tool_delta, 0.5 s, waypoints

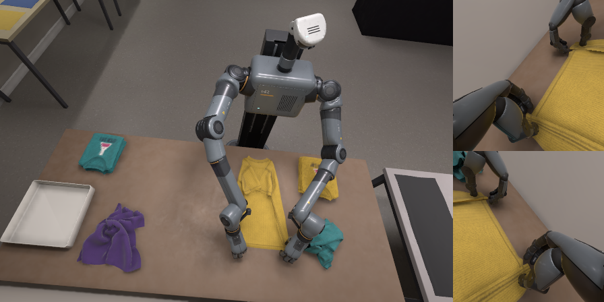R 131 1061 108, -1 100 4, 36 5 -93, 29, tips 17 24 124, 26 69 125, 6 69 124, -15 70 121. L 354 1062 92, 1 100 5, 49 -5 87, 28, tips 17 -25 124, 26 -69 124, 6 -69 124, -15 -69 121. Base. Camera 1085, 6 87 49, 100 -7 0

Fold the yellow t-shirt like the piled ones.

R500499500500500500494t500502500i500499500m500499500r500496500 L501501500500500500494t500498499i500501500m500501500r500504500 B500500500
